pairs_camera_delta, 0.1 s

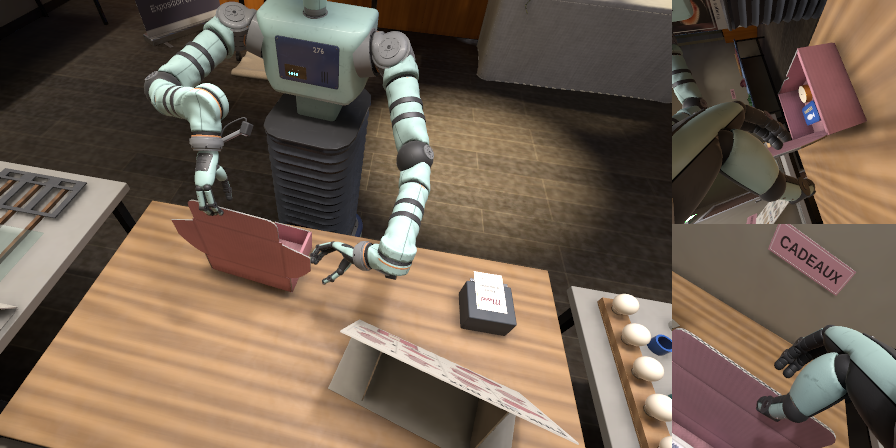R -245 -44 766, 20 70 68, -29 71 -64, 33, tips 13 16 105, 18 62 105, 4 62 105. L -36 111 852, -72 64 28, 43 72 -55, 46, tips 13 -10 105, 18 -69 105, 4 -69 105. Base. Camera 1689, 4 -62 -78

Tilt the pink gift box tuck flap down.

R: position x=+4 y=+11 z=+10 grip=-6 thumb thumb_x=+0 thumb_y=+4 thumb_z=+0 index index_x=+0 index_y=-4 index_z=+0 middle middle_x=+0 middle_y=-3 middle_z=+0 | L: position x=+0 y=+0 z=+0 grip=+1 thumb thumb_x=+0 thumb_y=+0 thumb_z=+0 index index_x=+0 index_y=+0 index_z=+0 middle middle_x=+0 middle_y=+0 middle_z=+0 | base forward=+0 left=+0 turn_left=+0.0
